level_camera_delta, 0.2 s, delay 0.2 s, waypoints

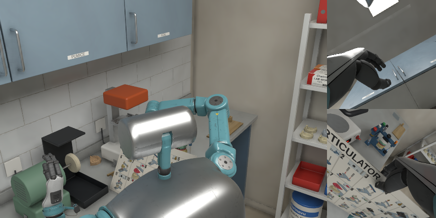R -38 753 1337, -16 96 -23, 57 28 78, 0, tips 15 40 124, 23 52 125, 8 52 125. L -390 552 901, -49 -52 70, -40 84 35, 36, tips 15 -21 124, 24 -72 126, 6 -72 125. Base. Camera 1896, -1 38 92, 100 2 0

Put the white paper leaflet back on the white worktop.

R495495495500498500500t503524490i498489495m497488493 L500500500500500500500 B500500500
